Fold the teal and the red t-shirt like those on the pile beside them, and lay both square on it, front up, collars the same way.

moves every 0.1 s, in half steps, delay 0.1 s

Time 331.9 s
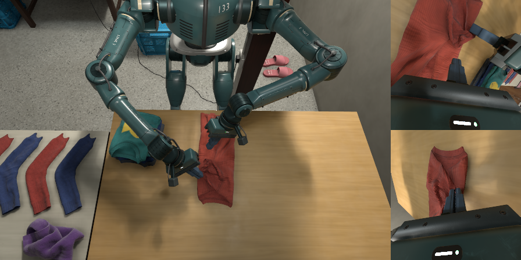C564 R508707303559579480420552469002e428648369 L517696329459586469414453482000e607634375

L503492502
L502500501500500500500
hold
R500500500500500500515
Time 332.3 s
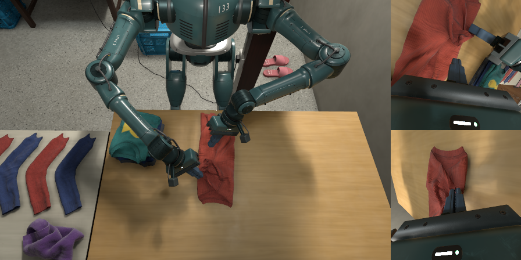C564 R508707303559579480420552469002e428648369 L517695329459586469414453482000e607634375

hold
hold
hold
hold
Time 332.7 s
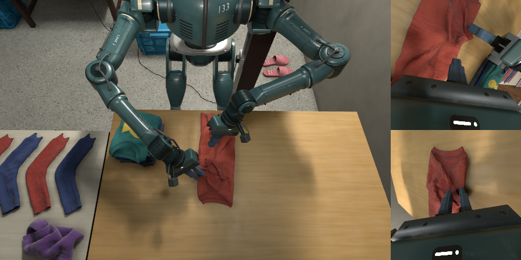C564 R508707303559579480420552469017e428648369 L517695329459586469414453482000e608634375

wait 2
R494498501 L502498504498500499500
R487498501 L506498509498502496510
R486496500501502498500 L509496511499504494507
R486496500 L511494512499504494508
R484496502500500500500 L513494513499504494500
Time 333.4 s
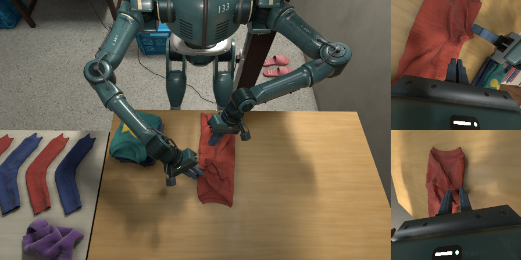C564 R506706303559578480420553470017e425648370 L519694331461587469412455484004e609633376

R484494502 L515496513498504492505
R486492503 L516496516498504492500
R486490503500500500503 L518494520497504493505
R484486506502504504500 L521492522498506492500
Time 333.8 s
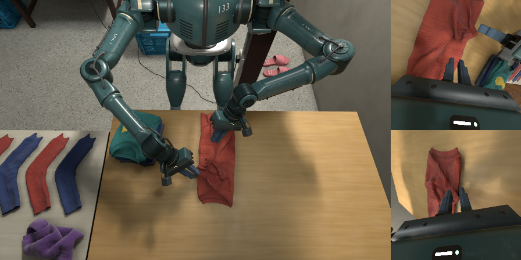C564 R503705303559578480420552469017e423648370 L521694334465588469410459486010e610631377

R485482512503506507507 L525492524500508490506
R483474518502508508500 L527494528501508488500
R484468523503508509503 L530494530501508488506
R487464530503508509500 L533492530501508488500
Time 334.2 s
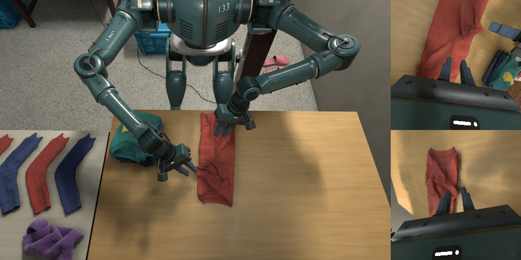C564 R500701306555581479417549473025e420643372 L527692339469590470407465491021e614629380

R488466535503508509500 L533494530501506488503e518482517
R492472540502508511500 L530496527501506488500
R497480544502508511500 L525500527500508490500
R504486551502508511500 L525502524500508490500
